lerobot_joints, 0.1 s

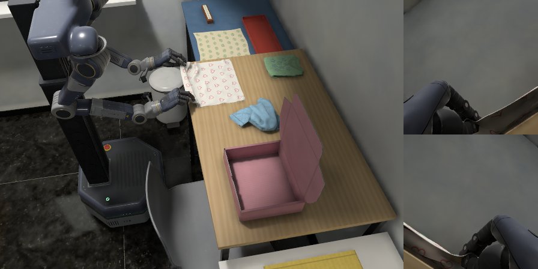R joints 20 -33 -17 97 -18 37 8, 428 -131 896, 91 6 -41, 40 3 91, 0, tips 15 41 124, 24 47 125, 6 48 126, -10 43 56, -22 42 51. L joints -28 -28 1 96 31 41 -29, 426 110 895, 91 -11 -39, -39 5 -92, 0, tips 13 -43 124, 24 -46 124, 7 -50 126, -10 -43 56, -22 -42 51. Torso joints 602. Base. Camera 296 -1223 1996, 10 62 -78, 98 -17 -1
{"right_j1.pos": 19.9, "right_j2.pos": -32.5, "right_j3.pos": -17.4, "right_j4.pos": 97.2, "right_j5.pos": -18.5, "right_j6.pos": 37.3, "right_j7.pos": 7.6, "right_grip.pos": 0, "right_thumb_x.pos": 15.5, "right_thumb_y.pos": 41.0, "right_thumb_z.pos": 124.1, "right_index_x.pos": 24.2, "right_index_y.pos": 47.3, "right_index_z.pos": 124.7, "right_middle_x.pos": 6.5, "right_middle_y.pos": 47.7, "right_middle_z.pos": 125.8, "right_ring_x.pos": -9.9, "right_ring_y.pos": 42.9, "right_ring_z.pos": 55.7, "right_little_x.pos": -21.7, "right_little_y.pos": 41.5, "right_little_z.pos": 51.1, "left_j1.pos": -28.3, "left_j2.pos": -27.8, "left_j3.pos": 1.0, "left_j4.pos": 95.6, "left_j5.pos": 30.8, "left_j6.pos": 41.2, "left_j7.pos": -29.2, "left_grip.pos": 0, "left_thumb_x.pos": 13.3, "left_thumb_y.pos": -42.7, "left_thumb_z.pos": 124.4, "left_index_x.pos": 23.8, "left_index_y.pos": -46.0, "left_index_z.pos": 124.3, "left_middle_x.pos": 6.5, "left_middle_y.pos": -49.9, "left_middle_z.pos": 125.8, "left_ring_x.pos": -10.1, "left_ring_y.pos": -43.3, "left_ring_z.pos": 55.8, "left_little_x.pos": -21.8, "left_little_y.pos": -41.8, "left_little_z.pos": 50.9, "t1.pos": 602.4, "forward.pos": 0.0, "left.pos": 0.0, "turn_left.pos": 0.0}

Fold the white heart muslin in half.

{"right_j1.pos": 13.8, "right_j2.pos": -30.4, "right_j3.pos": -14.9, "right_j4.pos": 105.1, "right_j5.pos": -21.4, "right_j6.pos": 21.7, "right_j7.pos": 13.2, "right_grip.pos": 0, "right_thumb_x.pos": 21.6, "right_thumb_y.pos": 81.6, "right_thumb_z.pos": 99.4, "right_index_x.pos": 16.1, "right_index_y.pos": 27.7, "right_index_z.pos": 113.8, "right_middle_x.pos": 2.8, "right_middle_y.pos": 26.3, "right_middle_z.pos": 110.7, "right_ring_x.pos": -10.0, "right_ring_y.pos": 42.9, "right_ring_z.pos": 55.7, "right_little_x.pos": -21.1, "right_little_y.pos": 40.8, "right_little_z.pos": 51.4, "left_j1.pos": -26.6, "left_j2.pos": -27.6, "left_j3.pos": 4.0, "left_j4.pos": 103.6, "left_j5.pos": 33.1, "left_j6.pos": 24.9, "left_j7.pos": -31.0, "left_grip.pos": 0, "left_thumb_x.pos": 21.2, "left_thumb_y.pos": -84.1, "left_thumb_z.pos": 98.8, "left_index_x.pos": 15.8, "left_index_y.pos": -26.9, "left_index_z.pos": 114.0, "left_middle_x.pos": 3.3, "left_middle_y.pos": -28.6, "left_middle_z.pos": 111.5, "left_ring_x.pos": -10.2, "left_ring_y.pos": -43.6, "left_ring_z.pos": 55.6, "left_little_x.pos": -21.2, "left_little_y.pos": -40.9, "left_little_z.pos": 51.6, "t1.pos": 602.3, "forward.pos": 0.2, "left.pos": 0.0, "turn_left.pos": 0.0}
